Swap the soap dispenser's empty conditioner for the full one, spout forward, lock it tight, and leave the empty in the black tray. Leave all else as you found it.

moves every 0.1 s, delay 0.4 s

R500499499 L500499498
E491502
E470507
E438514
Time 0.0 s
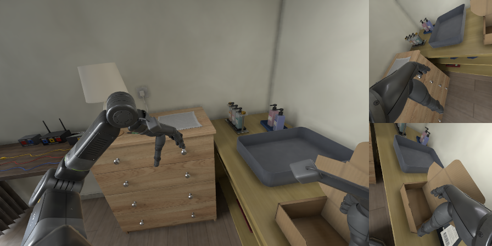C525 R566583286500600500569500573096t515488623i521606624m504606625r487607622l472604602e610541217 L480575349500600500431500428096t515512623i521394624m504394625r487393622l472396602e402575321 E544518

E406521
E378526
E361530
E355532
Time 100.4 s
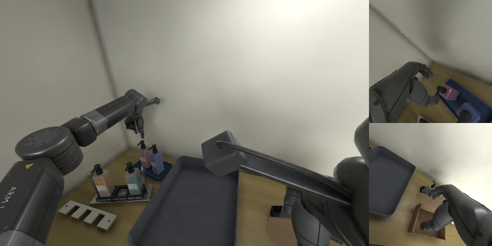C524 R536561279499600501553500585075t515502625i524591625m506591626r490540566l479539560e599511236 L436583412500600500559500419057t515490625i523418626m506417626r490460566l479461560e420545319 E525514

hold
L502498499
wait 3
L501505498t500495500i500505500m500506500
L502512497
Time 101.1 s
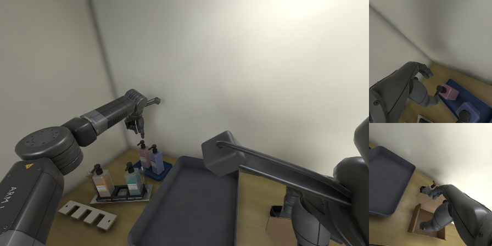C524 R536561279499600501553500585075t515502625i524591625m506591626r490540566l479539560e599511236 L437583412500600500559500419057t515490625i523418626m506417626r490460566l479461560e420545319 E525514

L502519497t500494500i500505500
L502520497t500496500i500505500m500506500
L502517497t500496500i500505500m500506500
L501511498t500496500i500505500m500506500
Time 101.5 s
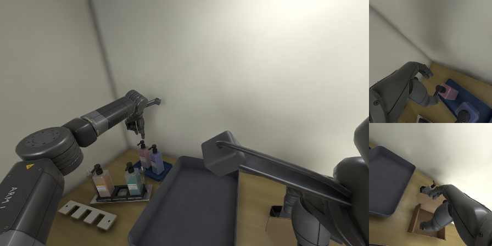C524 R536561279499600501553500585075t515502625i524591625m506591626r490540566l479539560e599511236 L437584412500600500559500419053t515488625i523420626m506420626r490460566l479461560e420545319 E525514

L501505499t500495500i500506500m500506500
Lt500495500i500505500m500506500
Lt500495500i500506500m500506500
Lt500494500i500506500m500507500
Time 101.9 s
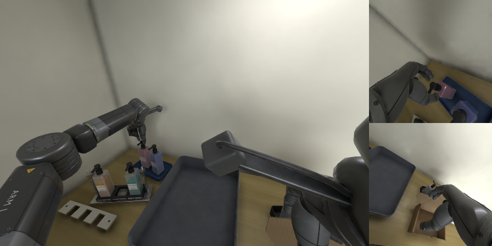C524 R536561279499600501553500585075t515502625i524591625m506591626r490540566l479539560e599511236 L438593411500600500559500419039t515482625i523427626m506428626r490460566l479461560e418549319 E525514

Lt500494500i500506500m500506500
Lt500494499i500506499m500507499
Lt500494500i500506500m500501499
Lt500495500i500505500
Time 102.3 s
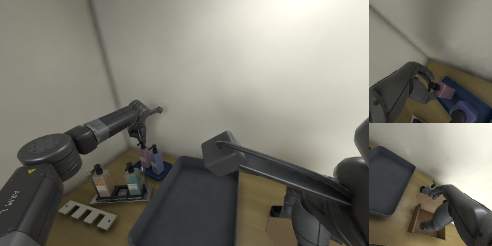C524 R536561279499600501553500585075t515502625i524591625m506591626r490540566l479539560e599511236 L438594411500600500559500419028t515477625i523433626m506434626r490460566l479461560e418549319 E525514

Lt500500499i500504500
Lt501495499i500502499m500505499
Lt501487496i499506498m500509497r500500498l500499498
Lt502482495i499507497m500509497r500500497l501500497
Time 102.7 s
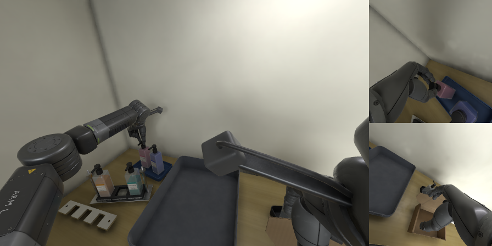C524 R536561279499600501553500585075t515502625i524591625m506591626r490540566l479539560e600511236 L438594411500600500559500419017t515470625i524440626m506438626r490460566l479461560e418549319 E525514

hold
Li499508497m499509496r500500497l501500497
Lt501483495r500500497
Ll500500498
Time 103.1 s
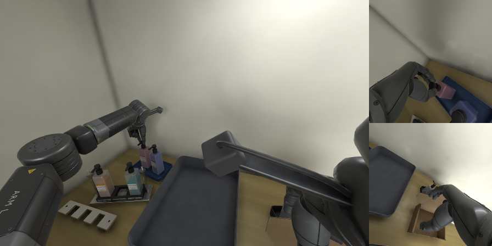C524 R536561279499600501553500585075t515502625i524591625m506591626r490540566l479539560e600511236 L438594411500600500559500419014t515469624i524441625m507440625r490460564l479461558e418549319 E525514

Lr500500497l500500498
Lt502482494m500510496l500500498
L500497498i498508497r500499497l500499498
L500490498l500499498
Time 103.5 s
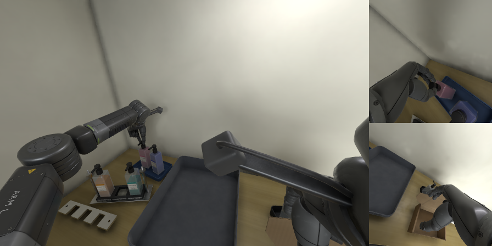C524 R536561279499600501553500585075t515502625i524591625m506591626r490540566l479539560e600511236 L438594411500600500559500419013t515469624i524442625m506440625r491460561l479461555e418549319 E525514

L500481499t501481493m499511495
L500470498501499500500t502479493i497509497m499512495r499499499l500499499
L498464493501498500500t502478492i497510496m499513494r499499499l500499499
L491470482500492500500e491486493
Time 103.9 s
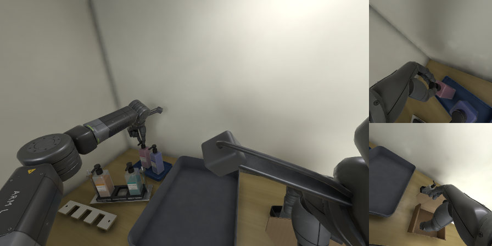C524 R536561279499600501553500585075t515502625i524591625m506591626r490540566l479539560e600511236 L438593411500600499559500419013t516468624i524442625m506439626r491460558l479460553e418549319 E525514

L483482471500487500500r500499499l500499499e480490488
L478492464500484500500e472496485
L476497462500483500500
L478498464499483500500
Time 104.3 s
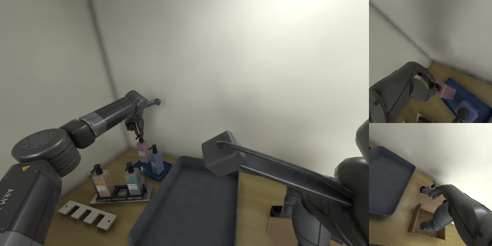C524 R536561279499600501553500585075t515502625i524591625m506591626r490540566l479539560e599511236 L436581408500600500563500422012t516468624i523442625m506440626r490458557l478459552e417544317 E525514

L481498467499485500500
L486497475499489500500
L490498482500492500500
L496498490
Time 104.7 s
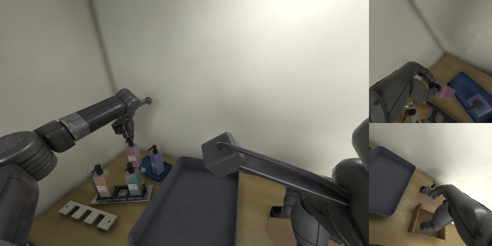C524 R536561280499600501553500585075t515502625i524591625m506591626r490540566l479539560e600511236 L427580394500600501580500440012t516468624i523442625m506440626r490458556l478458551e405545311 E525514

L499498496
L501497499499500501500t500478492r500499500
hold
hold
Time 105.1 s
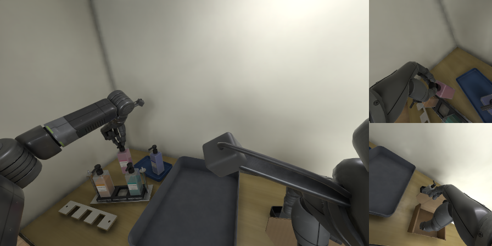C524 R537561280499600501553500585075t515502625i524591625m506591626r490540566l479539560e600511236 L422580386501600501586500450012t516468624i523442625m506440626r490458556l478458551e400546308 E525514

hold
hold
L500498489500502500500
L500498479500503500500
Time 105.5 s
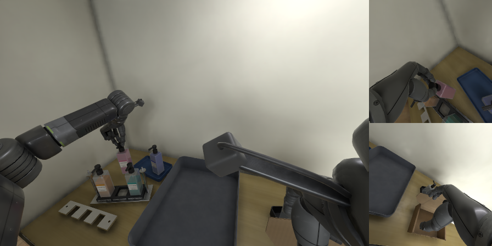C524 R537561280499600501553500585075t515502625i524591625m506591626r490540566l479539560e600511236 L422580386500600500586500450012t515468624i523442625m506440626r490457556l478458551e400546308 E525514

L500497471501504500500
L500497466500504500500
L500499465
L500500466500501499500
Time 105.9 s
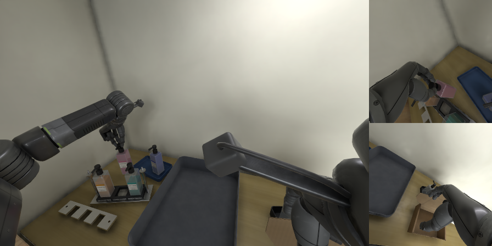C524 R536561280499600501553500585075t515502625i524591625m506591626r490540566l479539560e600511236 L422580383500600500586500448012t515468624i523442625m506440626r490457556l478458551e399546308 E525514

L499502470503500497500
L496505474505500494500
L494507481507500492500
L493507487508500491500
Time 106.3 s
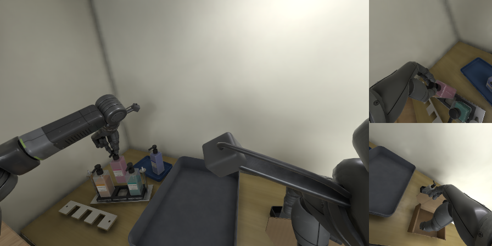C524 R537561280499600501553500585075t515502625i524591625m506591626r490540566l479539560e600511236 L422580370500600500583500445012t515468624i523442625m506440626r490457556l478458551e391550301 E525514

L494506491508500492500
L496504494506500494500
hold
L500499498
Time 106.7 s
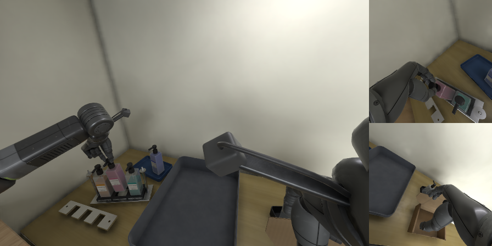C524 R537561280499600501553500585075t515502625i524591625m506591626r490540566l479539560e600511236 L420583361509599509583498445012t515468624i523442625m506440626r490457556l478458551e383556293 E525514

hold
hold
hold
hold
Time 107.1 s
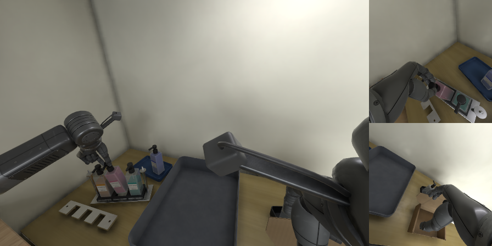C524 R537561280499600501553500585075t515502625i524591625m506591626r490540566l479539560e600512236 L419585360515598516583496444012t515468624i523442625m506440626r490457556l478458551e378560286 E525514

hold
L500498499
L499500500
L498502501i499509497m500514493
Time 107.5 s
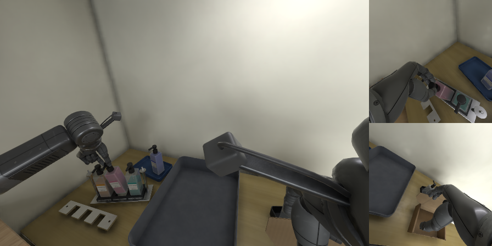C524 R537561280499600501553500585075t515502625i524591625m506591626r490540566l479539560e600511236 L419585360515598515583496444012t515468624i523442625m506440626r490457556l478458551e378560286 E525514

L498503500
L498502498
L497501496
L497499495
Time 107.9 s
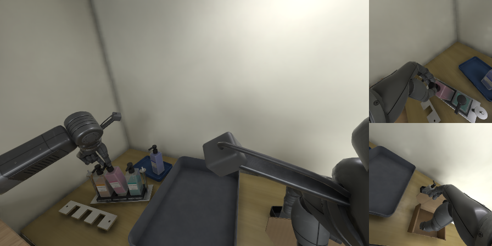C524 R537561280499600501553500585075t515502625i524591625m506591626r490540566l479539560e600511236 L419586360515598515583496444012t515468624i523442625m506440626r490457556l478458551e378560286 E525514

L497498495
L497498495
L496498495
L497499495
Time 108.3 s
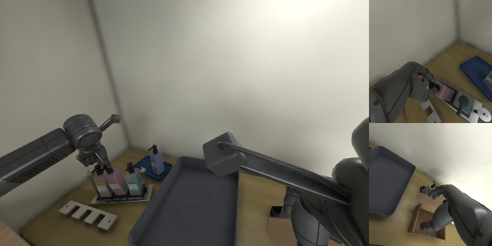C524 R537561280499600501553500585075t515502625i524591625m506591626r490540566l479539560e600511236 L417588359515598515583496444012t515468624i524442625m507440626r490457556l478458551e377561284 E525514

L499501497
L501503499
L502503500499500501500
L504501501498500502500
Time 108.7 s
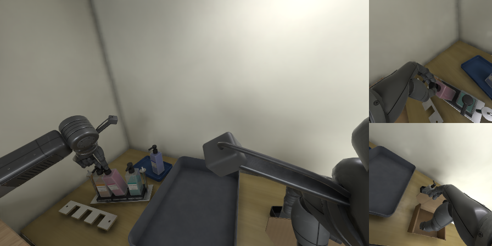C524 R537561280499600501553500585075t515502625i524591625m506591626r490540566l479539560e600511236 L416588358515598516583496444012t515468624i524442625m507440626r490457556l478458551e376563283 E525514

L505499503498500503500
L505499503498500503500
L505499503497500503500
L505499503497500503500
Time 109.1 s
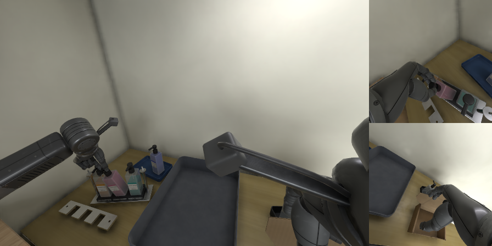C524 R537561280499600501553500585075t515502625i524591625m506591626r490540566l479539560e600511236 L416590358515598515583496444012t515468624i524442625m507440626r490457556l478458551e376563283 E525514

L505499503497500503500
L505499502498500503500
L505499502498500503500
L506499503497500503500
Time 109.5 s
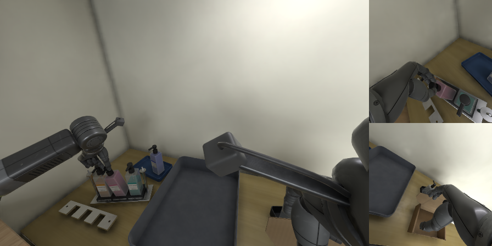C524 R537561280499600501553500585075t515502625i524591625m506591626r490540566l479539560e600511236 L418590360510599510583497445012t515468624i524442625m507440626r490457556l478458551e379560288 E525514

L506499503497500503500
Re499500500 L505499503497501503500e506492507
L504499503498500503500
L505500503498500503500
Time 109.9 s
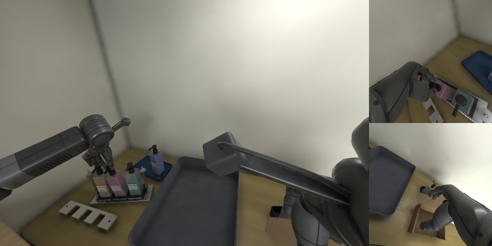C524 R537561280499600501553500585075t515502625i524591625m506591626r490540566l479539560e600511236 L420591361506600506583498445012t515468624i524442625m507440626r490457556l478458551e382558291 E525514

L505500503497500503500
L504499501
L502499500
L501499499500500500500
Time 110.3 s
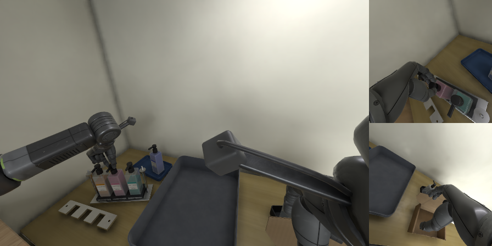C524 R536561280499600501553500585075t515502625i524591625m506591626r490540566l479539560e600511236 L421591363502600503583500445012t515468624i524442625m507440626r490457556l478458551e383555294 E525514

hold
hold
L500499499t501489497i499504499m499507497
L500498499t500499500i500500501m500501500
Lt500501500i500499500m500499500
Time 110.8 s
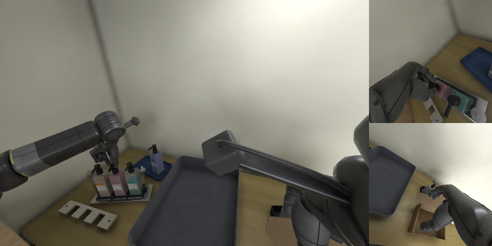C524 R536561280499600501553500585075t515502625i524591625m506591626r490540566l479539560e600511236 L422591364500600500583500444012t515468624i524443625m507440626r490457556l478458551e386554296 E525514

L500497499t500501500i500498500m500498500
L500492499t500501499i500497499m500498499
L501485499t500502500i500497500m500497500
L501478498t500508500i500490500m500492500r500501502l500501503
L501474498t500510500i500487500m500489500r500502506
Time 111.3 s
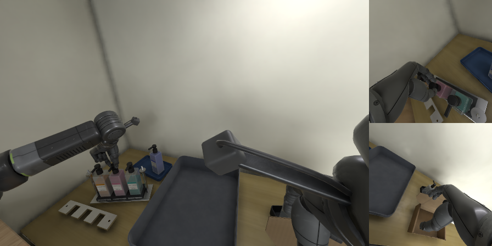C524 R536561280499600501553500585075t515502625i524591625m506591626r490540566l479539560e600511236 L422591364500600500583500444015t515470625i524442626m507439626r490457556l478458551e386554296 E525514

L500477498t500508500r500501505l501502506
L500485499i499494500r500501503l500501503
L501492499t500501500r500500502l500500503
L501496499r500500502l500500502
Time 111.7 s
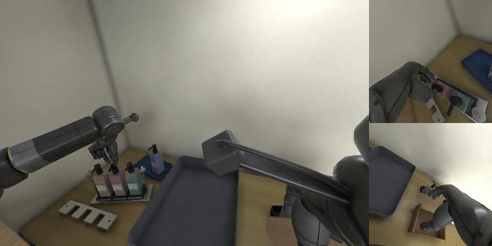C524 R536561280499600501553500585075t515502625i524591625m506591626r490540566l479539560e600511236 L422584363500600500583500444026t515475625i524435625m507433626r490458557l478459552e387552297 E525514

Lr500500502
Lr500500502
Lr500500502l500500501
L501499499
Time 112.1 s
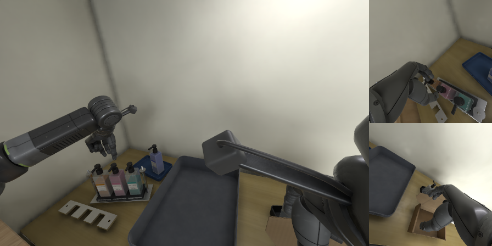C524 R536561280499600501553500585075t515502625i524591625m506591626r490540566l479539560e600511236 L422579364500600500583500444040t515481625i524426625m506426625r490459562l478460556e387551297 E525514

L503499500r500501501 B500500502
L505498500500501500500r500501501 B500500503
L506498501l501501501 B500500504
L507498502500501500500 B500500505
L508499502500501500500 B500500507
L510499502500502500500 B500500509
